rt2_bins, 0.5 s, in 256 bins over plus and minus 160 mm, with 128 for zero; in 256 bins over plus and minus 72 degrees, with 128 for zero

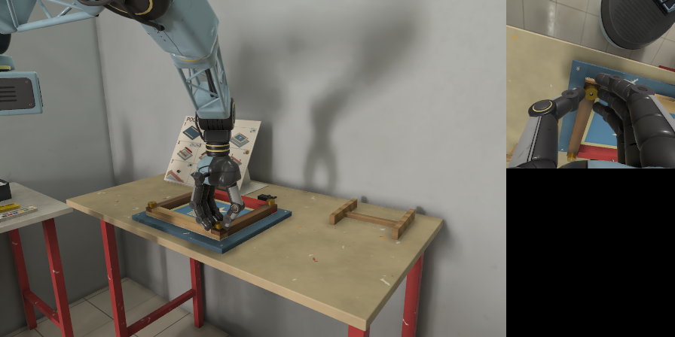R 535 -122 68, -2 2 -100, -54 84 3, 20, tips 0 -21 176, 30 16 177, 0 22 179, -30 15 177. Camera 168 -948 433, 48 84 -25, 86 -50 -2

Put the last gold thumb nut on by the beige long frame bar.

0 127 129 128 128 128 62 246 128 127 129 128 129 129 128 128 128 128 130 128
